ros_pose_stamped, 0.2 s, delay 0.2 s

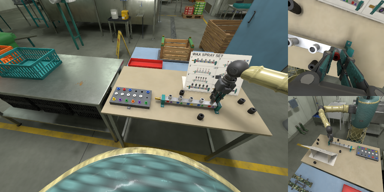R 666 -385 69, 0 1 -100, -1 -100 -1, 18. Base. Camera 128 11 617, 66 10 -74, 15 -99 0
pose: {position: {x: 0.6656, y: -0.3847, z: 0.0694}, orientation: {x: -1.000, y: 0.003, z: -0.001, w: 0.004}}
gripper: {position: 0.0182}
base: {forward: 0.0000, left: 0.0000, turn_left: 0.000}

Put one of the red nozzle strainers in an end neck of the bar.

pose: {position: {x: 0.6657, y: -0.3844, z: 0.0689}, orientation: {x: -1.000, y: 0.003, z: -0.001, w: 0.004}}
gripper: {position: 0.0354}
base: {forward: 0.0001, left: 0.0000, turn_left: 0.000}
